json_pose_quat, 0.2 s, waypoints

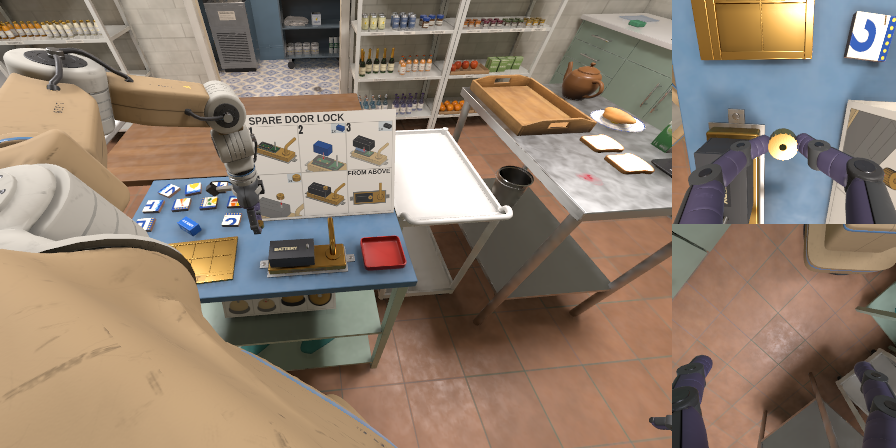R 458 -364 947, 0 0 -100, 0 100 0, 126, tips 0 -74 146, 0 74 147. L 291 524 950, 0 0 -100, 61 79 0, 19, tips 0 17 146, 0 -18 146. Base. Head 42 48. Camera 72 54 1477, 50 45 -74, 67 -74 0
{"right": {"position": [0.458, -0.364, 0.947], "rotation": [0.001, 0.000, -1.000, 0.000], "gripper": 0.126, "thumb": [0.000, -0.074, 0.146], "index": [0.000, 0.074, 0.147]}, "left": {"position": [0.291, 0.524, 0.950], "rotation": [0.000, -0.324, -0.946, 0.000], "gripper": 0.019, "thumb": [0.000, 0.017, 0.146], "index": [0.000, -0.018, 0.146]}, "base": [0.000, 0.000, 0.000], "head": [0.734, 0.836]}

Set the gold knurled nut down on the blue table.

{"left": {"position": [0.289, 0.529, 0.908], "rotation": [0.002, -0.369, -0.930, 0.001], "gripper": 0.004, "thumb": [0.000, 0.009, 0.143], "index": [0.000, -0.005, 0.142]}}
